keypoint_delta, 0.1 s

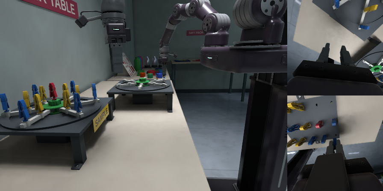R 156 195 1356, 0 100 0, 4 0 100, 11. L -84 57 527, 1 100 0, -29 0 96, 36. Base. Camera 291, -1 27 96, 100 3 0

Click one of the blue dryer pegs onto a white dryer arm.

R497465477502500510497500489 L500500500500500500500500500 B500500500
